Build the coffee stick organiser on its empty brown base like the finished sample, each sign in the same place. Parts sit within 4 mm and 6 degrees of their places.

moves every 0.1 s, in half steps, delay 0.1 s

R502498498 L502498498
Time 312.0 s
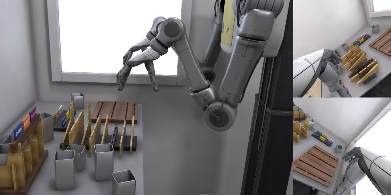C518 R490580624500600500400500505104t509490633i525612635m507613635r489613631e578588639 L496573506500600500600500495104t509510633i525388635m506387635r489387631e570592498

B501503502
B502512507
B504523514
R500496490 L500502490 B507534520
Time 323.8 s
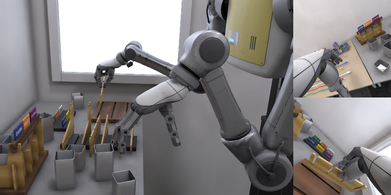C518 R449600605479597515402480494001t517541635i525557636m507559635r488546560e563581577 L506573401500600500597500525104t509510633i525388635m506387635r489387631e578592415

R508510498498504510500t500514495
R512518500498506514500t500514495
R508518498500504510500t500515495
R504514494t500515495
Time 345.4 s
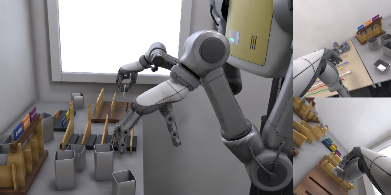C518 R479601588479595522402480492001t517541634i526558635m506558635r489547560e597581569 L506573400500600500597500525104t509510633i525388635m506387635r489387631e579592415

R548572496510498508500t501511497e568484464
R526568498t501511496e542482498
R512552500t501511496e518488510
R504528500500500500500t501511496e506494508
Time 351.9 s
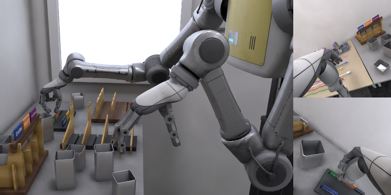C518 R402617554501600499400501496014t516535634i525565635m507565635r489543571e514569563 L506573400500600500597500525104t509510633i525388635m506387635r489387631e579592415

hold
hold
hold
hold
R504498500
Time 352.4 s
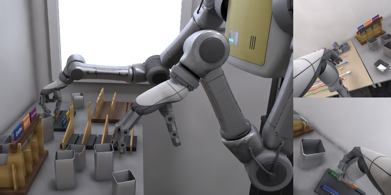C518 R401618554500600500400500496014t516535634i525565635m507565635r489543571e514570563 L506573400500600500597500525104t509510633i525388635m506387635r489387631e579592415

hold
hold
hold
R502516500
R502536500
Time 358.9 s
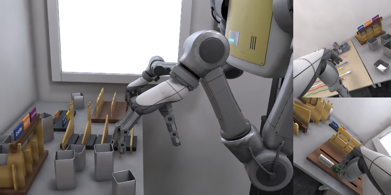C518 R488626604503600502400503495001t517542634i526559636m506559634r489547560e598567591 L506573401500600500597500525104t509510633i525388635m506387635r489387631e578592415

R502504500498500500500t499511496
Rt499511496
Rt499511496
Rt499511496
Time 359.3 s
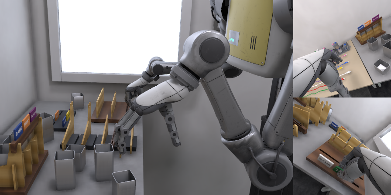C518 R488626604503600498400503496001t517542634i526559636m507559635r489547560e597566592 L506573400500600500597500525104t509510633i525388635m506387635r489387631e579592414

Rt499511496
Rt499508497i499495498m500497498
Rt500503499i500498499m500499499
R502500500t500499500i500501500m500501500
hold
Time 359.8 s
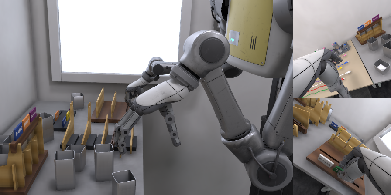C518 R488627604503600499400503496002t517541634i526559635m507559635r489547560e597566592 L506573401500600500597500525104t509510633i525388635m506387635r489387631e579592414

Ri500501500m500501500
Rt500499500i500501500m500501500
Rt500497500i500503500m500503500
Rt499496500i500504500m500504500
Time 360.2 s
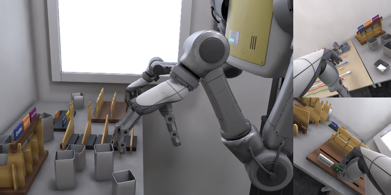C518 R488627604503600498400503496005t517540634i526561636m507561635r489547560e597566592 L506573401500600500597500525104t509510633i525388635m506387635r489387631e579592414

Rt500498500r500498503
Rt500499500r500497507
R502494498r500497507
R502484498r500499506
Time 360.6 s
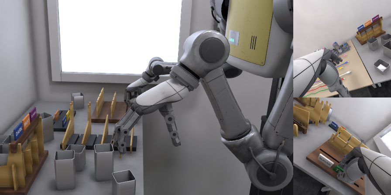C518 R488627604503600498400503496011t516537634i526564636m507564635r489544565e597566592 L506573401500600500597500525104t509510633i525388635m506387635r489387631e579592415

R502468498t500498500i500501500m500501500r500500504
R500448498r500500503
R494432496t500499500
R474422488
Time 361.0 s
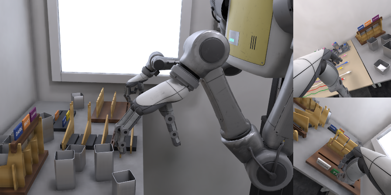C518 R488618604503600499400503496014t516535634i526565636m507565635r489544570e598564594 L506573401500600500597500525104t509510633i525388635m506387635r489387631e579592415

R454424478r500500501
R434438472500500502500
R420456466
R414474462
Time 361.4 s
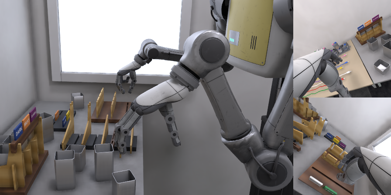C518 R476604599502600499400502496014t516535634i526565636m507565635r489544571e589562599 L506573401500600500597500525104t509510633i525388635m506387635r489387631e579592414

R412486462
R410494460502502502500
R410498460
R412504460e410522470
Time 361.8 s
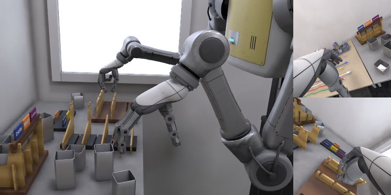C518 R456602590502600499400502496014t516535634i526565636m507565635r489544571e569565598 L506573401500600500597500525104t509510633i525388635m506387635r489387631e579592414

R410506462500500504500
R410508460
R412510460
R414516460502500504500
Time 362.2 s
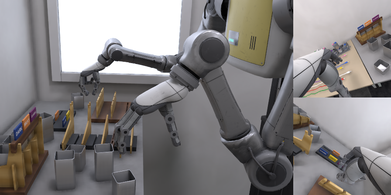C518 R435604582501600499400501496014t516535634i526565636m507565635r489544571e549569591 L506573401500600500597500525104t509510633i525388635m506387635r489387631e579592414

R416524462
R426536466
R440544474
R464546482
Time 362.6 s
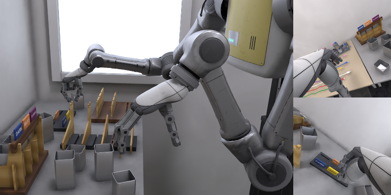C518 R417611574500600500400500497014t516535634i526565636m507565635r489544571e531569582 L506573400500600500597500525104t509510633i525388635m506387635r489387631e579592415

R486540492
R498526496
hold
R504498500500502502500
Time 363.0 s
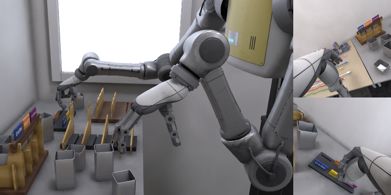C518 R413618573500600500400500496014t516535634i526565636m507565635r489544571e526570577 L506573401500600500597500525104t509510633i525388635m506387635r489387631e579592415

hold
hold
R502514498
R502532498
